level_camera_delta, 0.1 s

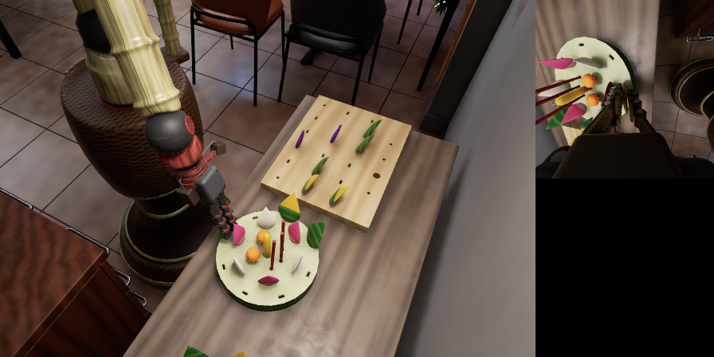R -105 746 432, 26 96 -14, -84 30 45, 10. Base. Camera 1640, -1 80 60, 100 1 0

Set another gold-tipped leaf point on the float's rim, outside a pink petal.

R500507499500500500499 B500500500
